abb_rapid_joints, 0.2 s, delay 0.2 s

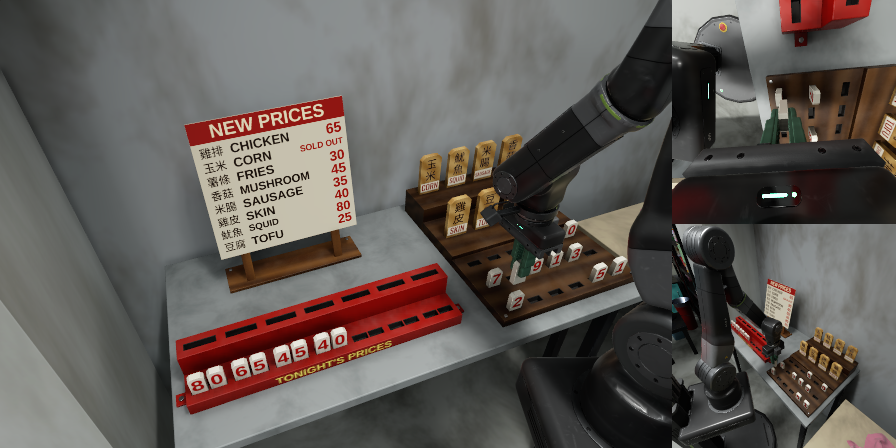R joints -33 22 124 -1 35 -77, 327 94 92, 0 -1 -100, 93 36 -1, 11. Torso joints 490. Base. Camera -294 399 685, 79 5 -61, 3 -100 -5
MoveAbsJ [-33.1,21.6,123.6,-0.9,35.2,-77.2], vmax, fine, tool0;
g_MoveTo 11.2;
Set_torso [490.4];
Set_base [0.0,0.0,0.0];

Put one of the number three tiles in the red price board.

MoveAbsJ [-50.6,25.0,120.0,0.1,35.2,-60.5], vmax, fine, tool0;
g_MoveTo 0.2;
Set_base [-0.2,0.0,0.0];
